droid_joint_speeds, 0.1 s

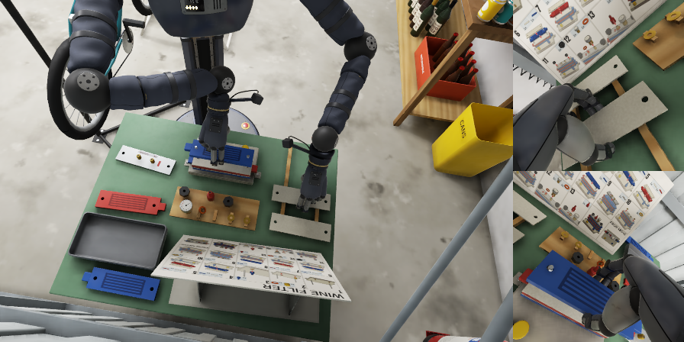R joints 79 13 -108 115 42 -99 128, 429 -13 921, 0 0 -100, 93 -36 0, 50, tips 16 14 124, 24 79 126, 6 79 125, -10 43 56, -22 42 51. L joints 43 45 -64 87 44 -43 24, 583 224 822, 0 0 -100, -93 36 0, 51, tips 15 -14 124, 23 -80 125, 6 -80 125, -10 -40 64, -21 -39 58. Torso joints 765. Camera 892 -66 1751, -41 16 -90, 21 97 8

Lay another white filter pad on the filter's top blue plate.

[-0.04, -0.01, -0.03, -0.05, -0.04, 0.03, 0.00, 0.64, 0.000, 0.000, 0.000, 0.000, 0.000, 0.000, 0.000, 0.000, 0.000, 0.000, 0.000, 0.000, 0.000, 0.000, 0.000, 0.04, 0.05, 0.03, 0.11, 0.03, -0.09, 0.02, 0.63, 0.000, 0.000, 0.000, -0.001, 0.012, -0.002, 0.000, 0.000, 0.000, 0.000, 0.000, -0.018, 0.004, -0.005, -0.015, 0.000]
